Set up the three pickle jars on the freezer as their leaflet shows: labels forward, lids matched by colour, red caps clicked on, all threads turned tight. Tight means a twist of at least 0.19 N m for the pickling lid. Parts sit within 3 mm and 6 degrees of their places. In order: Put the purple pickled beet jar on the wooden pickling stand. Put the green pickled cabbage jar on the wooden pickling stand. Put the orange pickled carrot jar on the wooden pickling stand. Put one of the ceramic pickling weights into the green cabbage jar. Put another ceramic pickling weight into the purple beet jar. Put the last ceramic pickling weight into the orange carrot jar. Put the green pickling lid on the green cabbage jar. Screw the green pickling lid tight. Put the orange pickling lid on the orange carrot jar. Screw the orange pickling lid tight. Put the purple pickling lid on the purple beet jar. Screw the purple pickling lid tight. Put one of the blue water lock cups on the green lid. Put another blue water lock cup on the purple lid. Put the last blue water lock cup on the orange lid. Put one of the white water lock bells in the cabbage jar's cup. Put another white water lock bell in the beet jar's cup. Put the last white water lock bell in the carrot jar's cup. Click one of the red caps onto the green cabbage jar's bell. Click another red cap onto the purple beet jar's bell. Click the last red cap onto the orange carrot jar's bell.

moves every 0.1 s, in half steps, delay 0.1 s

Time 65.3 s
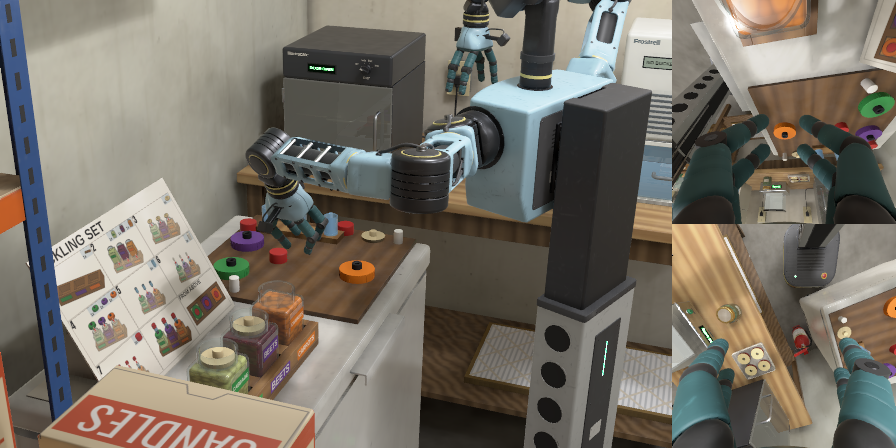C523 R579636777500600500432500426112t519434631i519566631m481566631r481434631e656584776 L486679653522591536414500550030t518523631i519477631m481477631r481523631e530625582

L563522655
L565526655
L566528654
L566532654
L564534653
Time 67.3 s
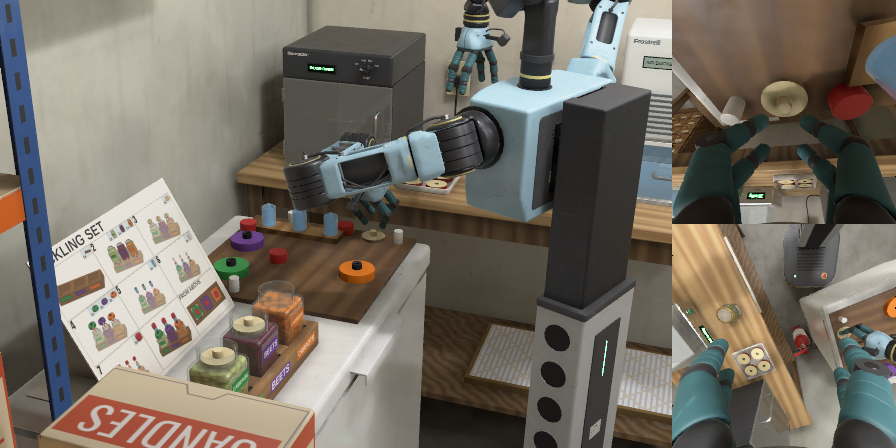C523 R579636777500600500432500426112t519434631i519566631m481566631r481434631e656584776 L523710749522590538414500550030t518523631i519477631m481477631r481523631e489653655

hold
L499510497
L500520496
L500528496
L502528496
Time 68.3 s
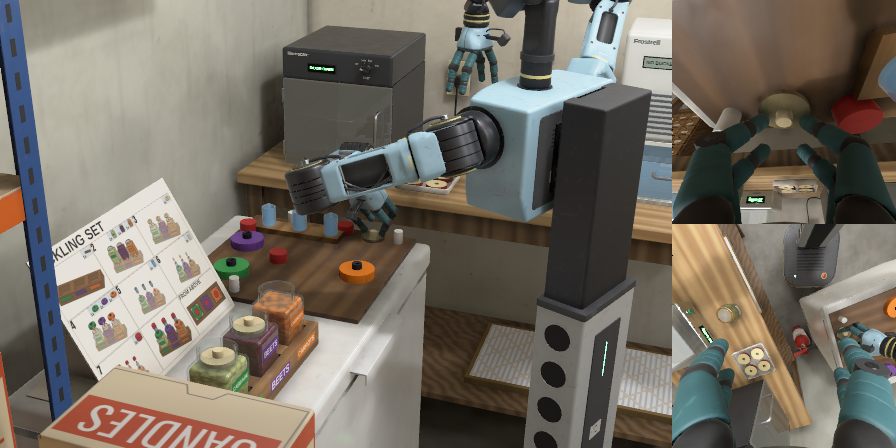C523 R580636777500600500432500426112t519434631i519566631m481566631r481434631e656584776 L523715749523590538414500550029t518523631i519477631m481478631r481522631e489655655

Lt500496500m500504500r500495500
Lt500496500i500504500m500504500r500495500
Lt500497500i500504500m500504500r500495500
Li500504500m500504500
Li500504500m500503500
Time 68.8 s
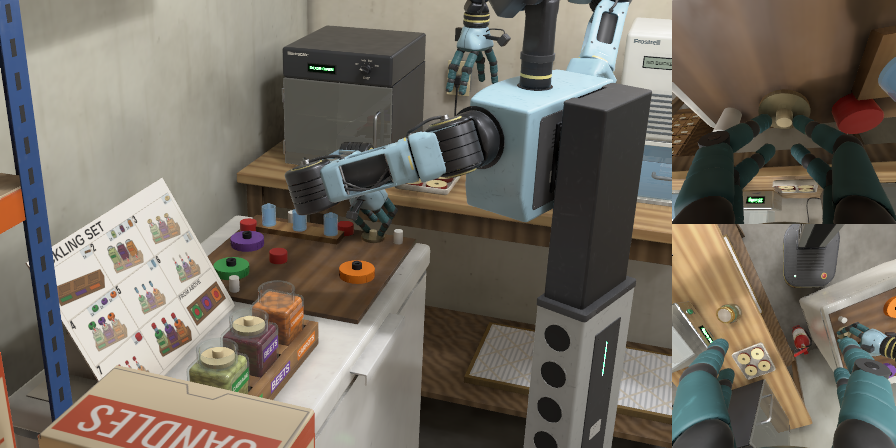C523 R579636777500600500432500426112t519434631i519566631m481566631r481434631e656584776 L523715749523590538414500550019t518516631i519481631m481484631r481514631e489655655

Lt501501500i500504500
Li500504500
Lt501497499i500503499m500503499r500496499
Lt500494498i500508497m500508497r500491496
Lt500491497i500511496m500512496r500487495
Lr500490496
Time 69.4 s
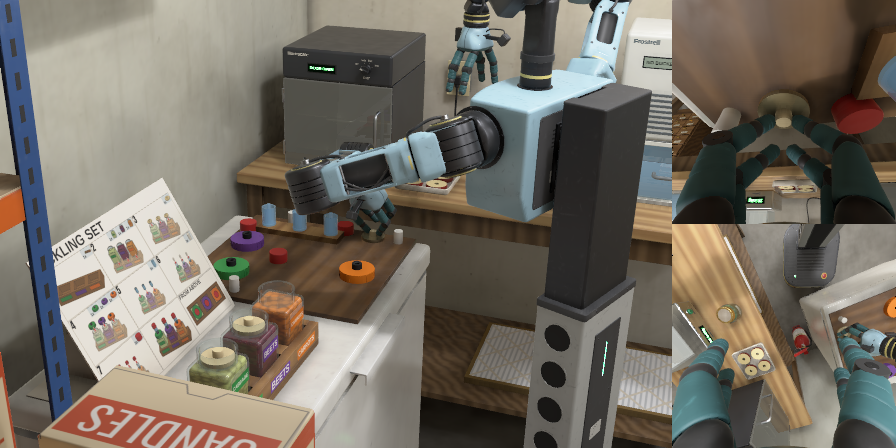C523 R579636777500600500432500426112t519434631i519566631m481566631r481434631e656584776 L523715749522590538414500550013t518514630i519484630m481493628r481506628e489656655

hold
hold
L498482490
L492460479
L480440449t500494499i500509497m500503499r500497499
L469432415t500496499i500507498m500501499r500499500
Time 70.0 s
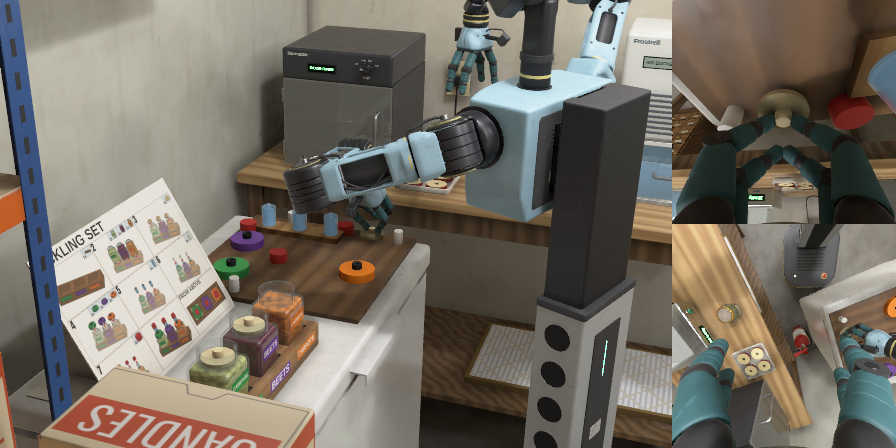C523 R579636777500600500432500426112t519434631i519566631m481566631r481434631e656584776 L521709744522590538414500550013t518514630i519484630m481493629r481506628e488653651

L458432386t500495498i500508497m500502499r500498499
L453436368t500495498
L450442360i500507498m500501500
L447446357t500496499r500499500
L447450357
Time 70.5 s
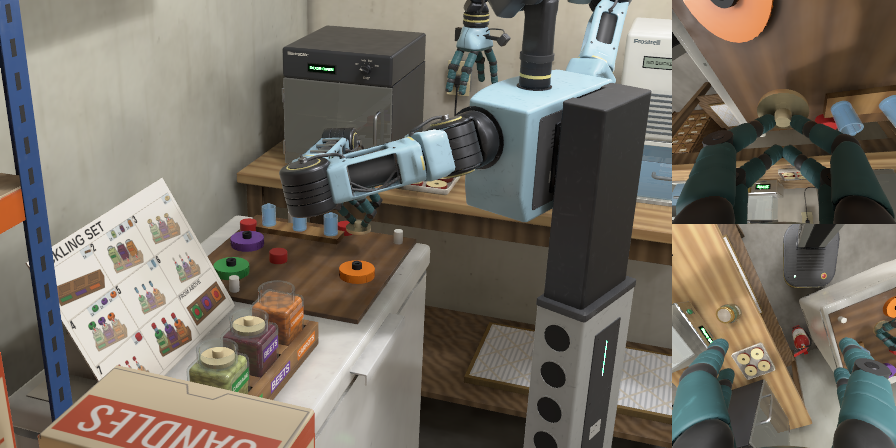C523 R579636777500600500432500426112t519434631i519566631m481566631r481434631e656584776 L510696716522589539413499550014t518514630i519484630m481492629r481506628e490643621

L447454357
L447456357i500506498m500501499r500499500
L446456354t500497499i500505499m500499500r500501500
L446458354t500498499i500504499e606448399
L446458354i500503499m500498501r500502501e610458414
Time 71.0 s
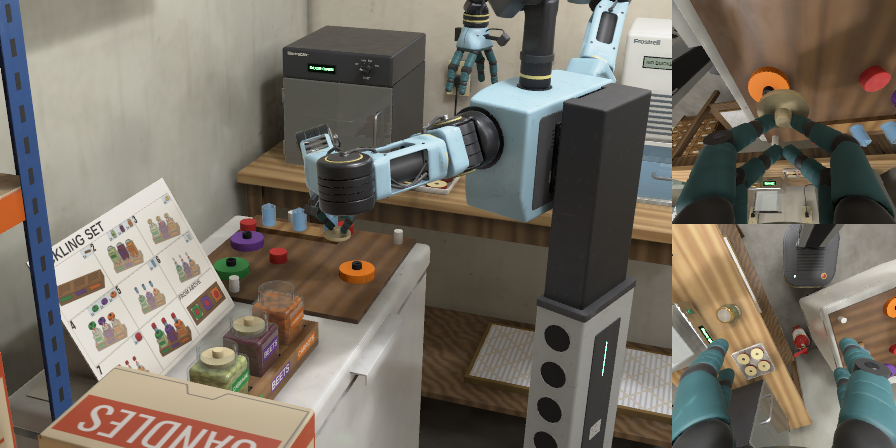C523 R579636777500600500432500426112t519434631i519566631m481566631r481434631e656584776 L498686685522590539413499550014t518514631i519483631m481491629r481507629e509629594

L446460354498500499500i500504498e607470430
L446462354t500497499i500506498m500501500r500499500e597478448
L447464352t500496499i500507498m500502499r500498499
L445466351t500495499i500508498m500503499r500497499
L445468351i500507498
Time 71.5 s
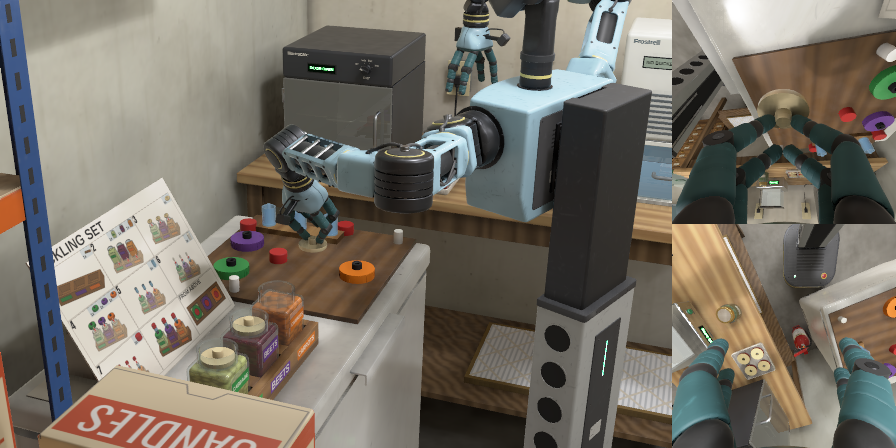C523 R579636777500600500432500426112t519434631i519566631m481566631r481434631e656584776 L486679654522590539413500550014t518514631i519484631m481492629r481506629e530624582

L445472351t500496499i500506498e543494487
L447478357t500497499i500504498m500499500r500501500e528502491
L452486365t500498500i500503499m500498501r500502501
L464498393i500502499m500497501r500503501
L473510424t500499500m500497501r500503501
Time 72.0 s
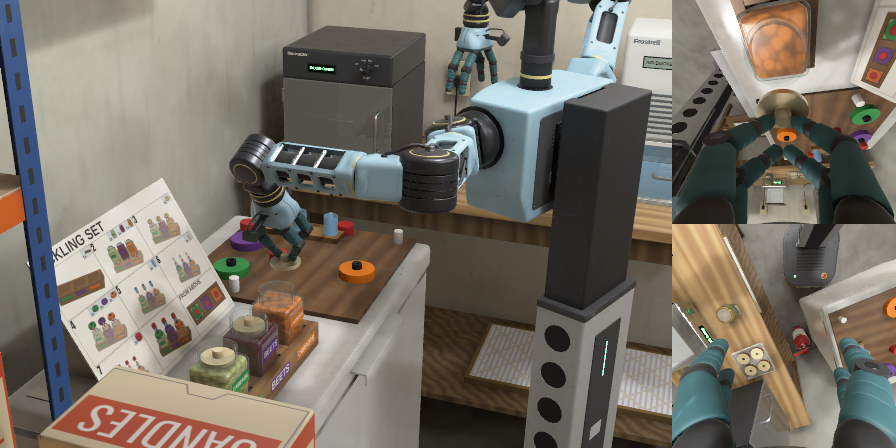C523 R579636777500600500432500426112t519434631i519566631m481566631r481434631e656584776 L476676626522589539413500550015t518514631i519483631m481490630r481508630e536624580

L487510457i500501500
L496506480m500498501r500502501
hold
hold
Lt500499499m500499500r500501500
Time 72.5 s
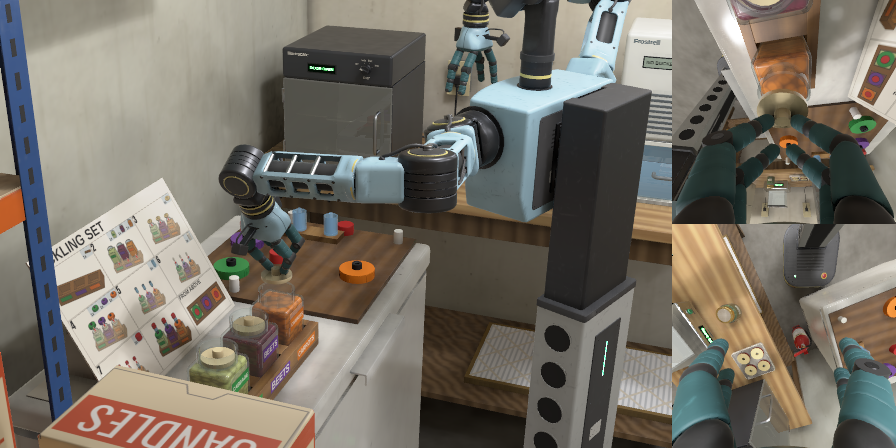C523 R579636777500600500432500426112t519434631i519566631m481566631r481434631e656584776 L475677622522590538413500550016t518514631i519482631m481488631r481510631e536624580

Lr500501500
L502508501499500502500i500501500
L501524503i500502499
L501538503t500498499i500505498m500502499r500498499
L501542503i500507498m500504499r500496499
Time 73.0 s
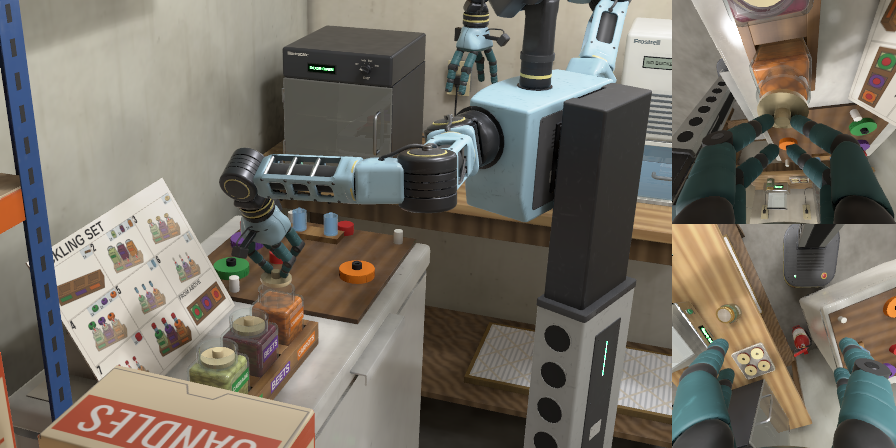C523 R579636777500600500432500426112t519434631i519566631m481566631r481434631e656584776 L474682623522590538413500550015t518514631i519483631m481488630r481510630e535624580

L502542501i500506498
L503538499t500497499r500498499
L504528500i500504499
L504516500
Lt500499500i500502499
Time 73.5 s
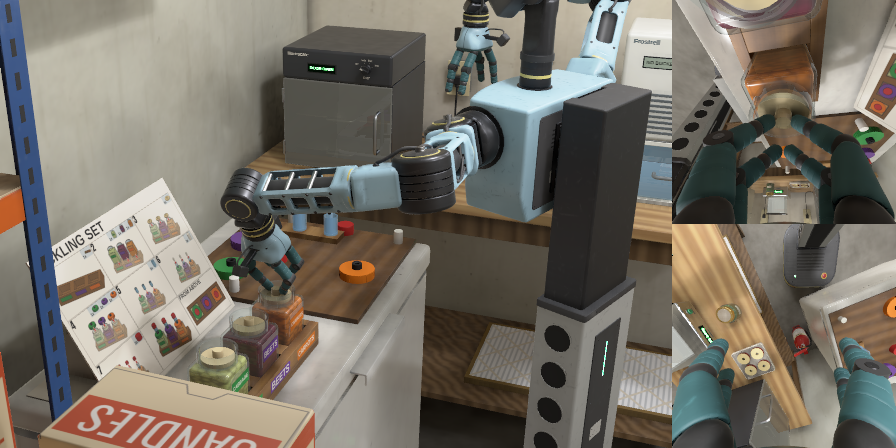C523 R579636777500600500432500426112t519434631i519566631m481566631r481434631e656584776 L474689623522590538413500550014t518514631i519483631m481491630r481507629e534624581

Lt500501500i500501500
Lt500502500i500498500m500497500r500503501
Lt500504500i500496500m500495500r500505501
Lt500504500i500495500m500495501r500505501
Li500498500m500494501r500508501
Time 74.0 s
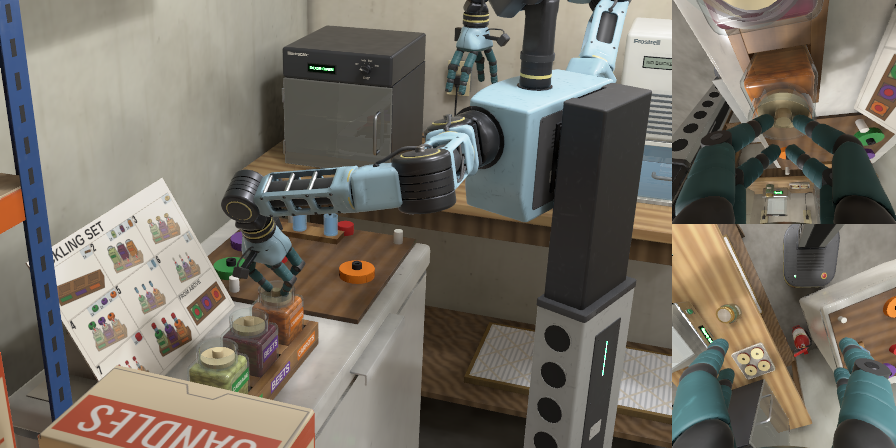C523 R579636777500600500432500426112t519434631i519566631m481566631r481434631e656584776 L474689623522590538413500550021t518517631i519480631m481487630r481511630e535624581

Li500501500m500495500
Lm500496500r500505500
Lt500502500i500501500
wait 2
Lt500502501
Lt500503501
hold
L502496501
L502478501e503504499
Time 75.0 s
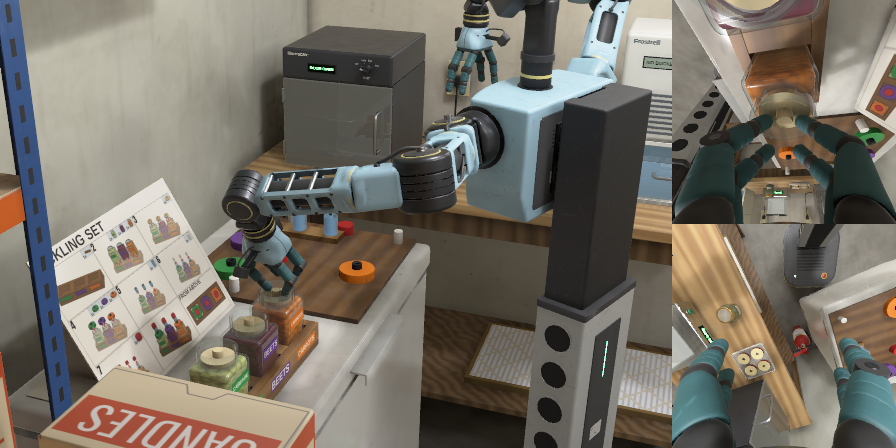C523 R579636777500600500432500426112t519434631i519566631m481566631r481434631e656584776 L475689623522590538413500550022t518519631i519481631m481482630r481518630e535624581

L502456501t500509500i500494500m500494500r500506500e505504498
L504426506497494503500t500519500i500482500m500481501r500519501
L509402515494486504500t500528500i500471500m500470501r500530501
L515378534489478504500i500475500m500474500r500526500
L521364556487472505500
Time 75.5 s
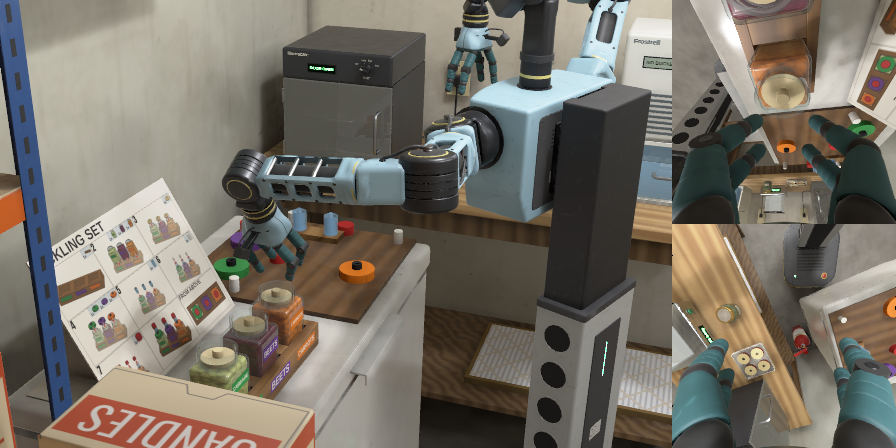C523 R579636777500600500432500426112t519434631i519566631m481566631r481434631e656584776 L475675624518591537411499546066t518543632i519461632m481461632r481539632e538622580

L523368588487470505500e489484506
L522384616487470505500t500501500m500497500
L512412640485470504500
L501442655486468502500
L484478664486468502500
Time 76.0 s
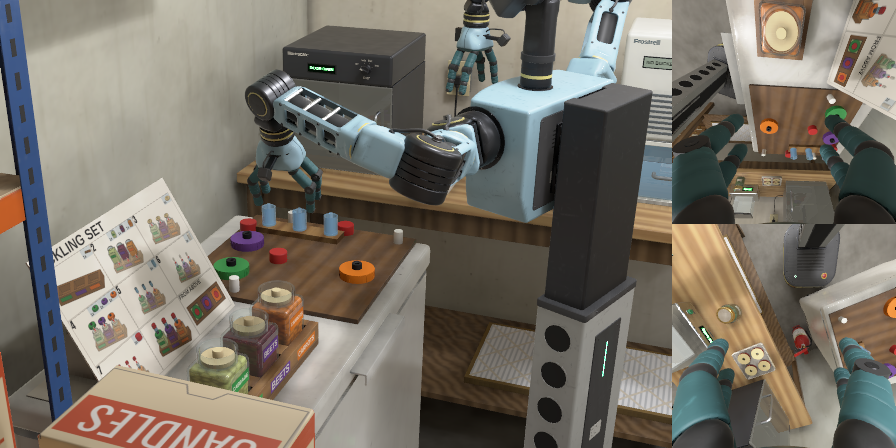C523 R579636777500600500432500426112t519434631i519566631m481566631r481434631e656584776 L478651645507596528403500525084t518550631i519450631m481450631r481550631e527619584

L467510663488468501500
L448540655488468501500
L436564644488468501500e360600631
L426584627488468501500e394592634
L421598613486468502500e423576628
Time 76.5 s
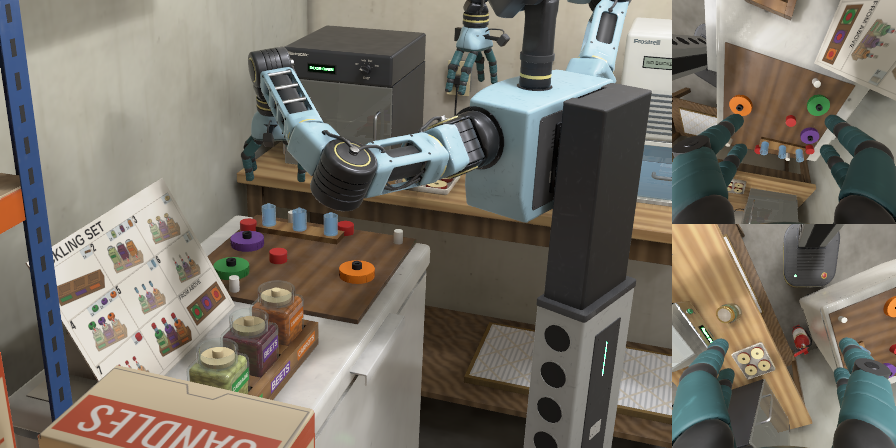C523 R579636777500600500432500426112t519434631i519566631m481566631r481434631e656584776 L465658680501599517400501500084t518550631i519450631m481450631r481550631e496635608

L421614596484468501500e447564614
L421626580484468501500e465558605
L427640563484468501500
L433648550484470501500
L446654535486472502500
